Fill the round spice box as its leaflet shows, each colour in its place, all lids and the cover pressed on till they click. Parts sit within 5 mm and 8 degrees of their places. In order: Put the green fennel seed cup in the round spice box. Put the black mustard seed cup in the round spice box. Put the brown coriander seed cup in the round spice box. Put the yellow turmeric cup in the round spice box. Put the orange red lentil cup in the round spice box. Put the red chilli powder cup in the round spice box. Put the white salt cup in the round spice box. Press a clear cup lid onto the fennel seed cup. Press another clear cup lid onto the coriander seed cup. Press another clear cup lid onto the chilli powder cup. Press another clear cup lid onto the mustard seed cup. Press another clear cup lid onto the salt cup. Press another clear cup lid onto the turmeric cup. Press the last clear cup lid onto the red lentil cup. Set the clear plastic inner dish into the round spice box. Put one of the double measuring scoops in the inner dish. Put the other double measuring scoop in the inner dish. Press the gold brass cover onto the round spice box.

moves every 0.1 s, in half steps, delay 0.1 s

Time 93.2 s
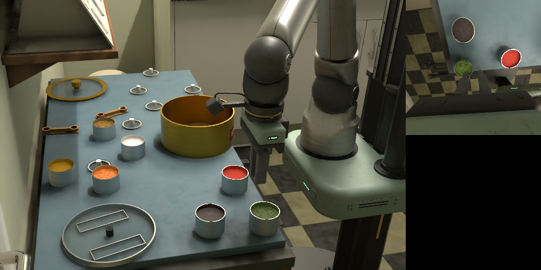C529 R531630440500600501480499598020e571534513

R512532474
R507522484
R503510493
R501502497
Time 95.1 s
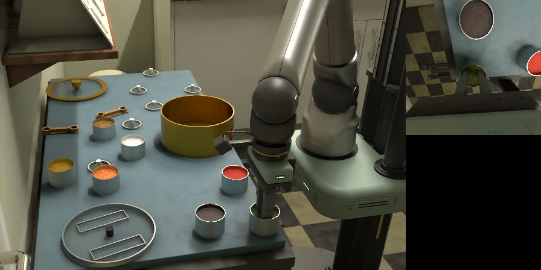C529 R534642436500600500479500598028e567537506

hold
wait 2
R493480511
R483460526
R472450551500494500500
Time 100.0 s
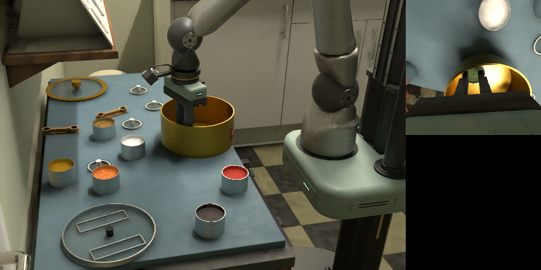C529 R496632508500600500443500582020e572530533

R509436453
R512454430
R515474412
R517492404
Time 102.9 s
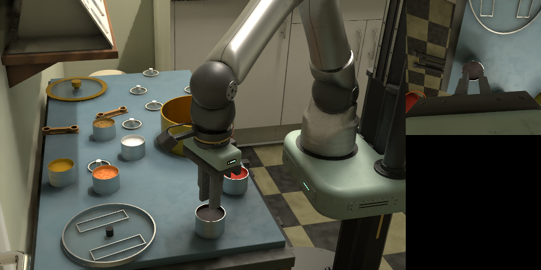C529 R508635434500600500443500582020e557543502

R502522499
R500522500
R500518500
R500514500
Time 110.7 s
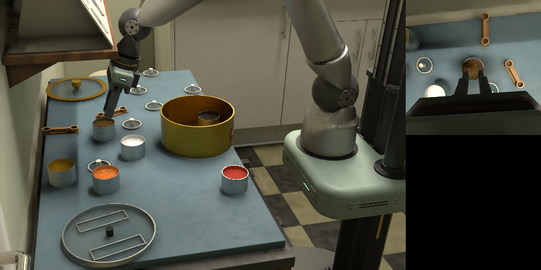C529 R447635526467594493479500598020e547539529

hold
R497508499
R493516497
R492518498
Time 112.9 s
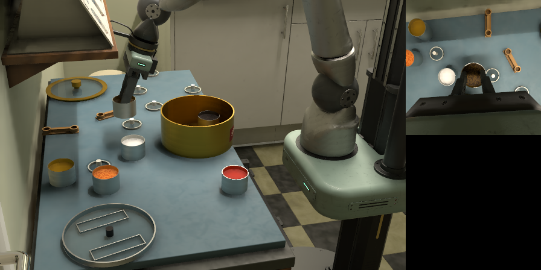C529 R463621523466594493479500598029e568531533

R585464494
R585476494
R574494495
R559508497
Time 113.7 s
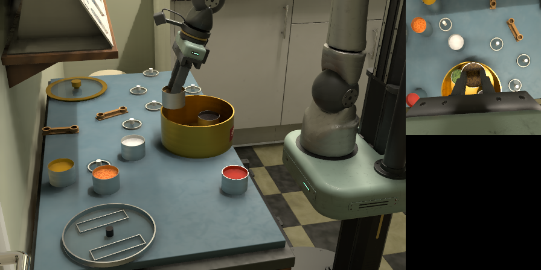C529 R489618521467594493479500598029e590528543

R500500500
hold
hold
R498514501
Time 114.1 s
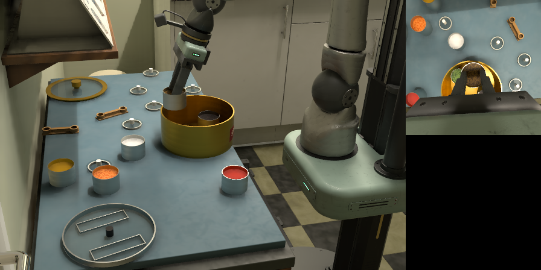C529 R489618521467594493479500598029e590528543

R498528501
R498536501
R498540501
R498540501
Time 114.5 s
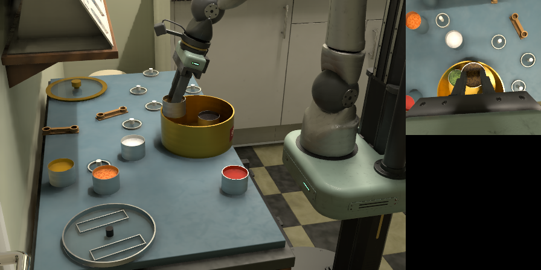C529 R488625521467594493479500598029e586528541

R500540500
R502540499
R502538499
R500534500
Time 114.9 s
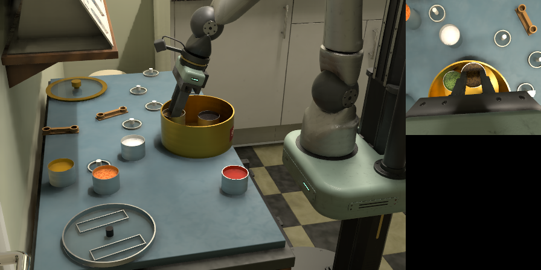C529 R488634521467594493479500598029e582529539

R500530500
R500522500
R500514500
R500508500
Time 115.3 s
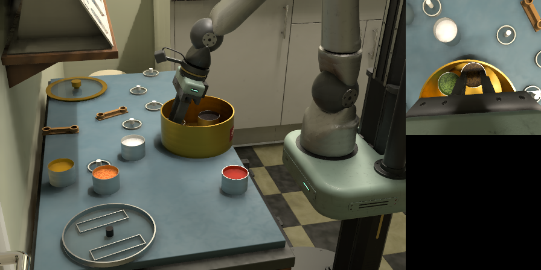C529 R488640521467594493479500598029e578529537

hold
hold
R502502499500500500490
hold
R500500500
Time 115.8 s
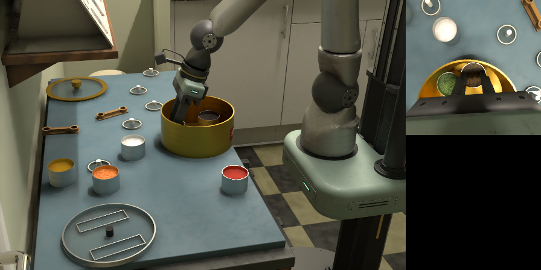C529 R488640521467594493479500598019e578529537

hold
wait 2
R501476497
R499452494
R489434481
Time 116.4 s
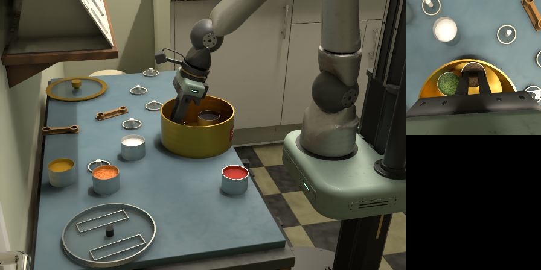C529 R488636521467594493479500598019e581529538

R471430464499504503500
R454444446498512508500
R439464434498520513500
R428486426499526514500
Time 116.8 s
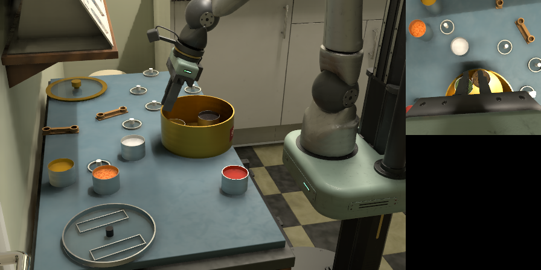C529 R480623512462592495486500599019e579529536

R425502426499530517500
R424512427500530519500
R426518430501530521500
R423524434502530520500e444534410
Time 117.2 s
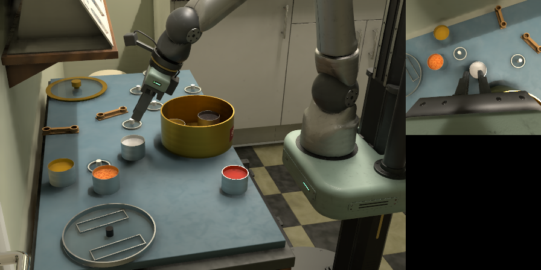C529 R464624495451587504508500600019e565533522

R424528436501528518500
R424530438502524515500
R423530446503518512500
R430530453502510508500
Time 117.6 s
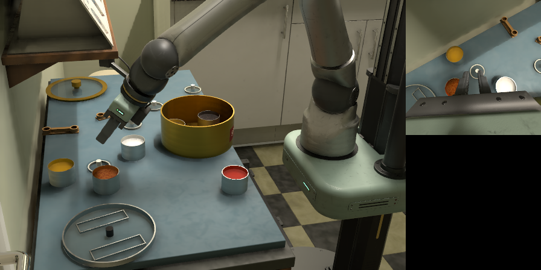C529 R447630481443580517528500596019e553545502

R443524467
R455516480
R471510490
R488504496
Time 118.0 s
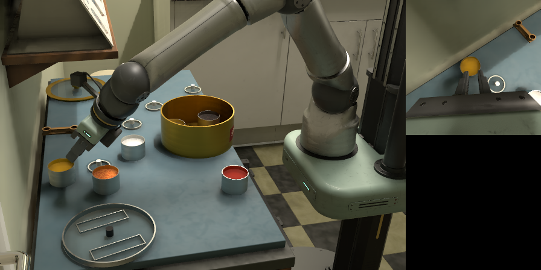C529 R435635474442579519531500595019e545552497

hold
R500500500
hold
R498502501
R495508503
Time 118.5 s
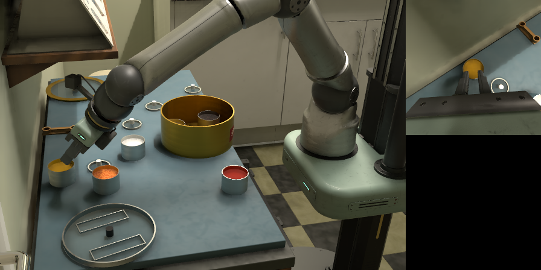C529 R434635474442579519531500595019e544553496

R489514504
R486516504
R486514504
R486514504
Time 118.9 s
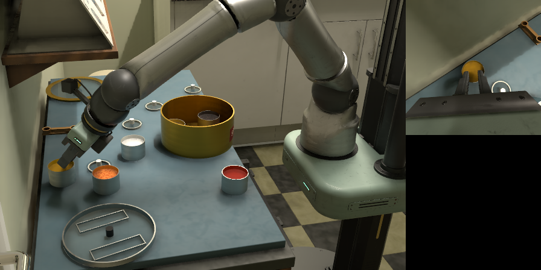C529 R431638474442579519531500595019e542555496

R487514505
R490510503
R497504502500500500513
R498502501
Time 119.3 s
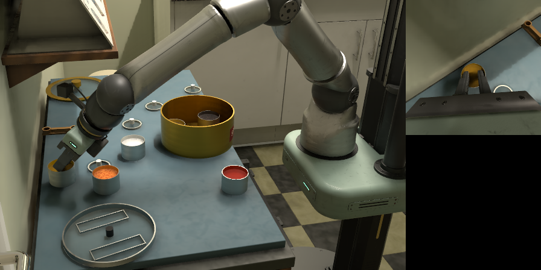C529 R429640475442579519531500595029e540556495

hold
R500500500
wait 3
R509482492500502500500
R521462485
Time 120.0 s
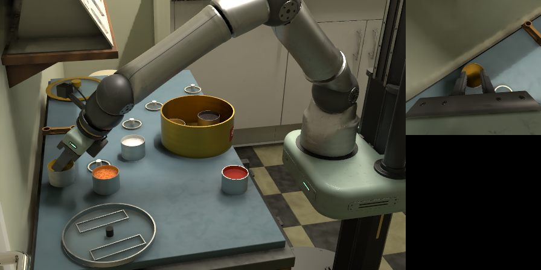C529 R430639475442579519531500595029e541556495

R539442476500508500500
R554436477500514500500
R564440490500514500500
R567452514500516500500
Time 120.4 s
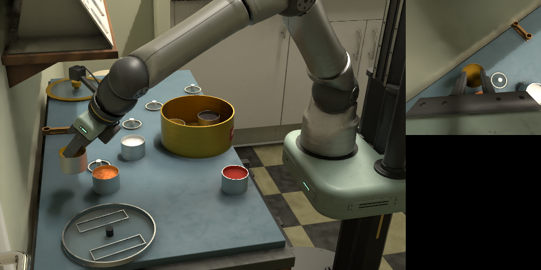C529 R441626471443579524539500592029e550549496

R565478538500516500500
R566504556500516500500
R564530560500518500500
R560548550502516499500
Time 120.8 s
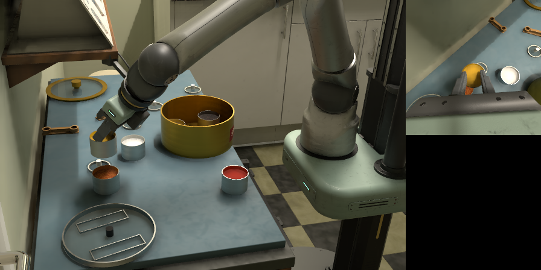C529 R456626482447579530550501586029e561542501

R553552531502510499500
R546548515500506500500
R525538503
R507526500
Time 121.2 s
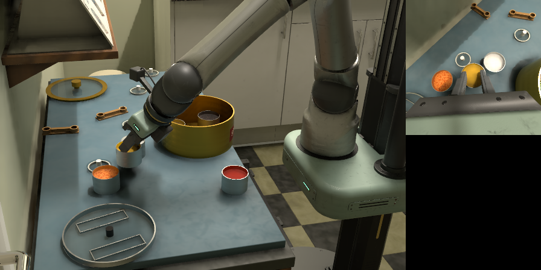C529 R465637486448579533555500584029e564541499

R501514502
hold
hold
hold
R499504498
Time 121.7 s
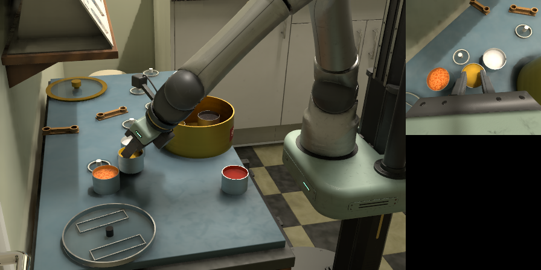C529 R465639486448579534555500584029e564542499

R499510498
R500510500
R500506500
R500502500
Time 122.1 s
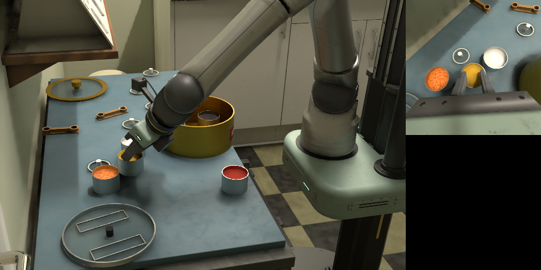C529 R465640486448579534555500584029e563543497

hold
R500500500500500500490
hold
hold
hold
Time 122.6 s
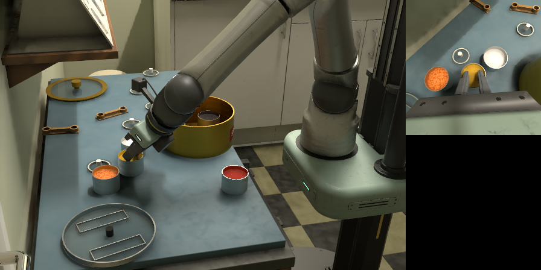C529 R465640486448579534555500584019e563543497

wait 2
R500500500498500497500
R500500500496500493500
R500502500492500486500
R502502499487500482500
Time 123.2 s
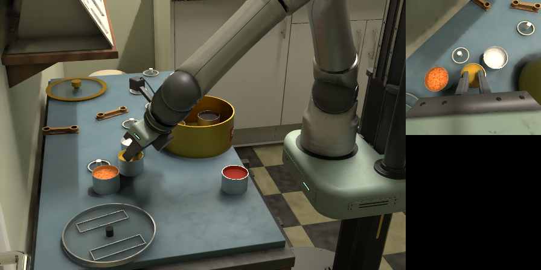C529 R465641486453583531555500584019e561542500

R500502500485500479500
R500502500483500475500
R500502500483500475500
R500502500483500475500
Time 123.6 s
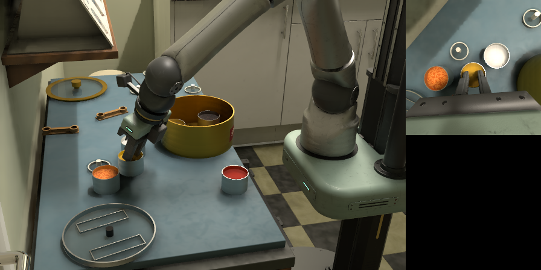C529 R465641486469593520555500584019e555542507

R499502498484498477500
R500502500488498479500
R502502499491500485500
R500502500494502490500
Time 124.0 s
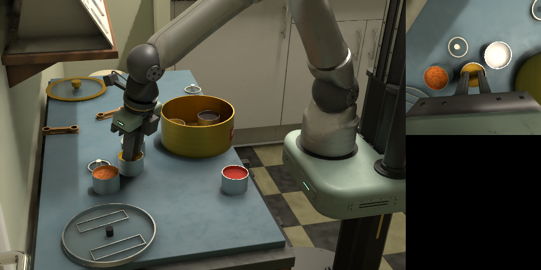C529 R465641486483598511554500584019e549543511

hold
R500500500499500498513
hold
hold
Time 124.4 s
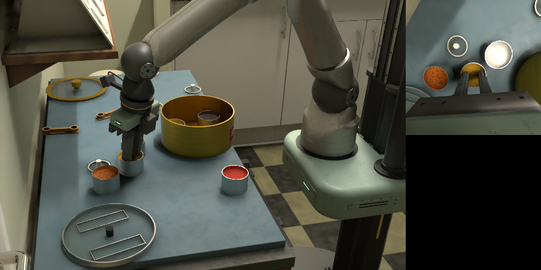C529 R466642486486599509555500584028e548543511

hold
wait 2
R503476501
R509450504500496500500
R525426511501490502500
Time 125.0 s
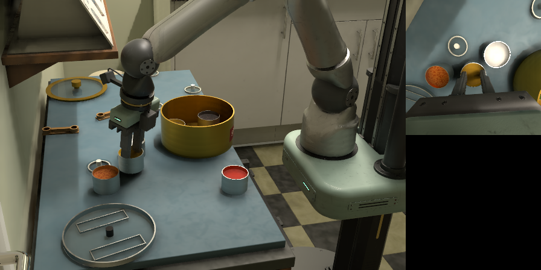C529 R466636486486599509554500584028e551541513

R540418520500484500500
R559422532500478500500
R569436545500476500500
R577452552500474500500
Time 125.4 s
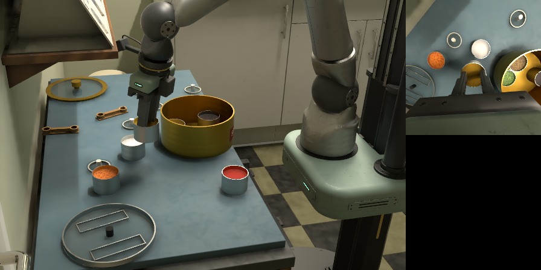C529 R479620493484598507540500592028e566533524

R582468558500472500500
R585480561502472499500
R586490563501474497500
R584498562499476498500
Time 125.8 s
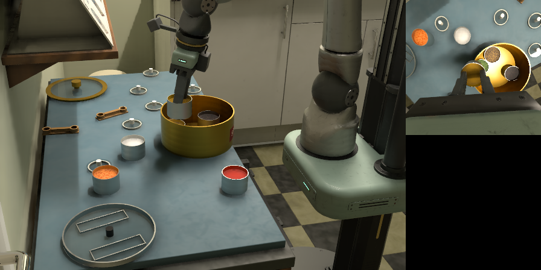C529 R497615506483598503520500598028e586528539

R582504563500476500500
R572510555502482499500
R559514544502490499500
R541514529
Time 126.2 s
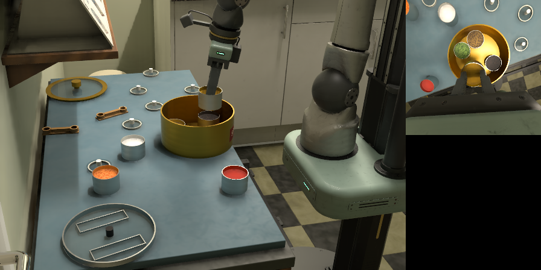C529 R513617519482598501506500600028e603529551

R525512518499498498500
R511508507
R504502502502500499500
hold
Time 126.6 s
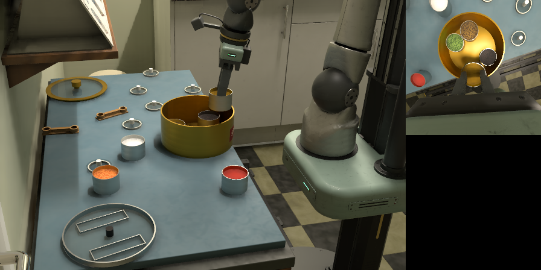C529 R517618521483598501505500600028e606530553

hold
hold
R503512501
R503526501
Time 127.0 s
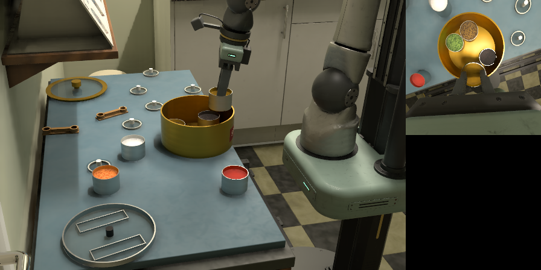C529 R517619521483599501505500600028e605530552

R503536501
R503540501
R502540499
R502540499
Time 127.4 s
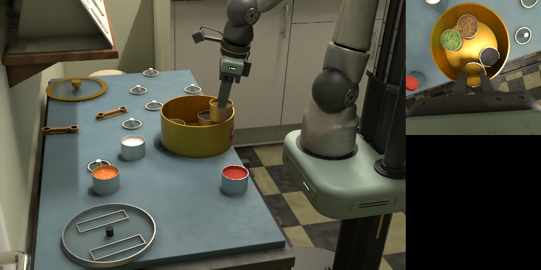C529 R517628521483599501506500600028e602529550

R500538500
R500538500
R500536500
R500530500
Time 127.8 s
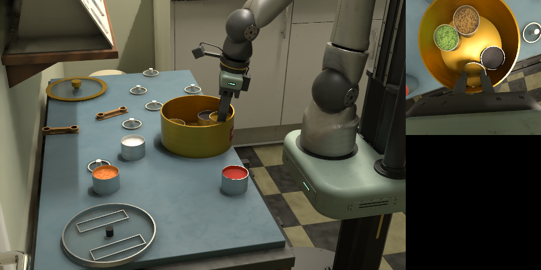C529 R517637521483599501506500600028e597529547

R500522500
R500514500
hold
R500502500
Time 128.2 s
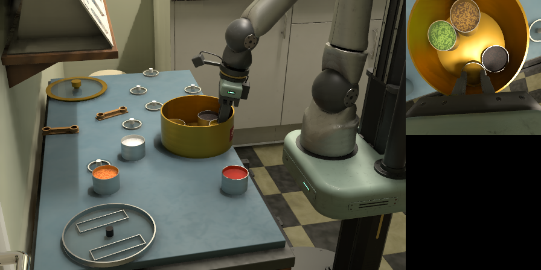C529 R517640521483599501505500600028e595528546

R500502500500500500492
hold
R500500500
hold
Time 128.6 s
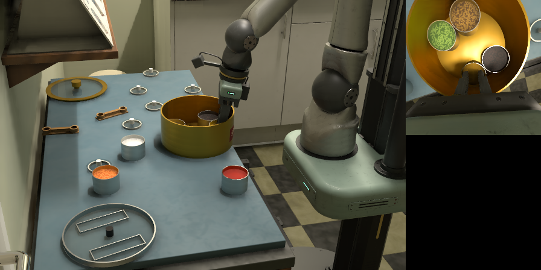C529 R517641521483599501506500600020e595528546

hold
hold
R495478496
R486454488498496501500
R467440473499490503500
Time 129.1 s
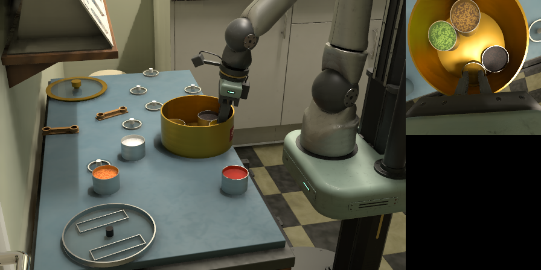C529 R516637520483598501505500600020e597528547

R448438456501482506500
R434450444501474509500
R424468438499468510500
R419486434497466511500
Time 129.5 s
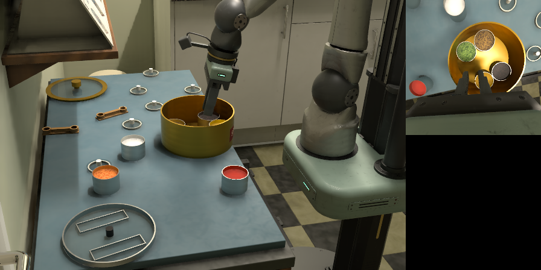C529 R502624508477597497485500599020e590528542

R418498433497464511500
R418506433497464511500
R418514433494466510500
R419518434493466511500
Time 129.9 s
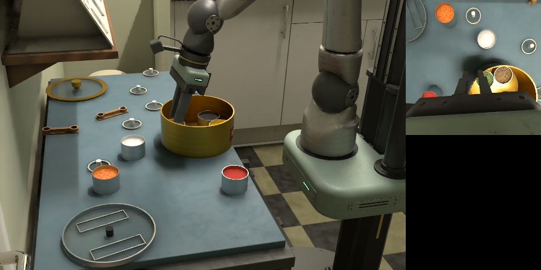C529 R486625495472595489462500592020e575530531

R417522435493466511500
R420526436494468510500
R424528438493472509500
R435526446494480506500
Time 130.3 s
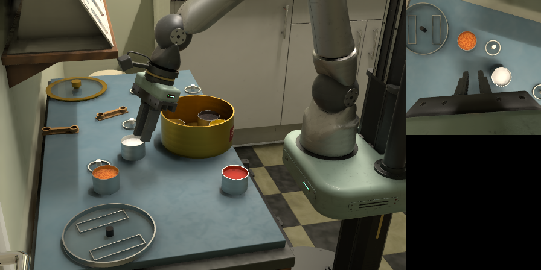C529 R468630480470593478440500580020e558536522

R447524457496488505500
R463518469498494504500
R477512481e482514481
R489504490
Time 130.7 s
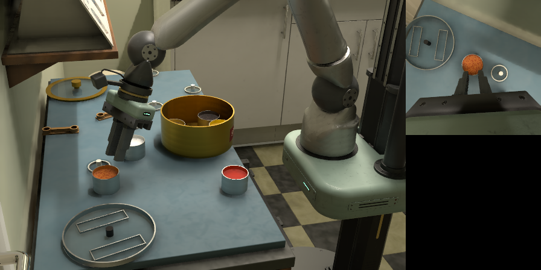C529 R457635471470591473433500575020e549541518

R498500497500500500500
hold
hold
R498508497
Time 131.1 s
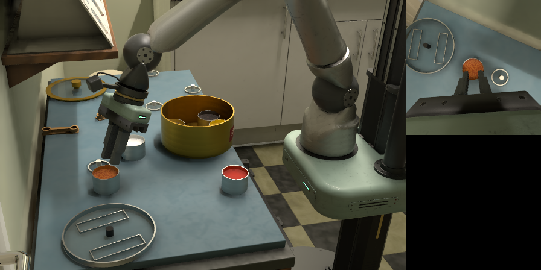C529 R456635471470591473433500575020e549541517

R494516494
R491520493
R491518493
R494516494
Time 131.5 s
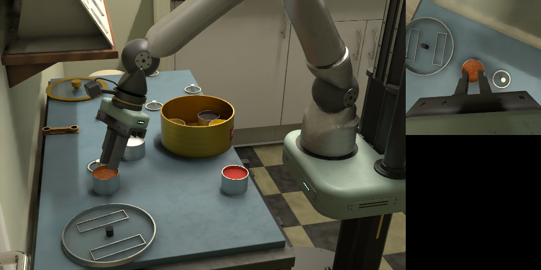C529 R455638469470591473433500575020e547543516

R494514494
R495508496
R499506498500500500512
R500502500
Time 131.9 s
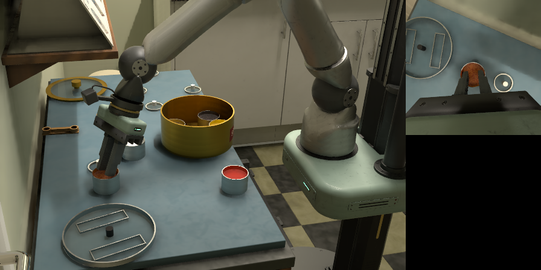C529 R454641468470591473433500575029e545544515

hold
hold
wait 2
R511484507500498500500
R526464517500496500500
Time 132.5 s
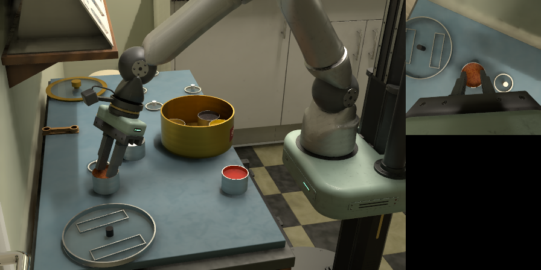C529 R454641468470591473433500575029e546543515

R547446532500490500500
R563442544500482500500
R573442552500474500500
R577446554500468500500
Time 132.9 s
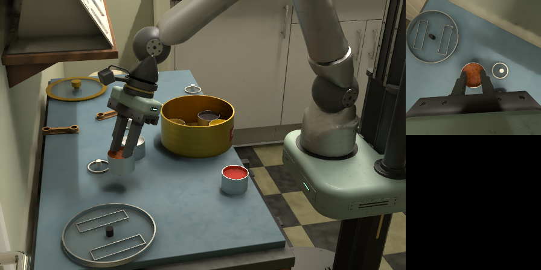C529 R466629477472591470426500567029e559535526

R579452558499466498500
R580456560499466498500
R581462561502464499500
R584468562502464499500
